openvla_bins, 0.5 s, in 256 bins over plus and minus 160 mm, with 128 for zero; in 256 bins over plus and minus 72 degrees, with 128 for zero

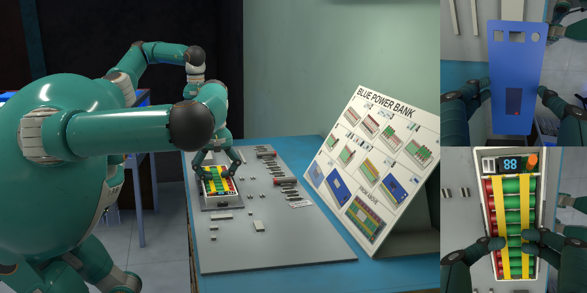R -9 88 1127, 3 94 33, -99 7 -11, 21, tips 0 -20 128, 12 19 129, -12 18 129. L -78 -80 1464, 3 95 32, -99 7 -11, 76, tips 0 48 146, 12 -45 147, -12 -45 147. Base. Camera 481, -2 -95 -32

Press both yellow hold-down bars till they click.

156 96 102 128 124 127 138 128 112 131 128 147 131 128 149 131 141 146 61 128 128 128 124 128 128 128 128 128 128 128 128 128 128 128 128
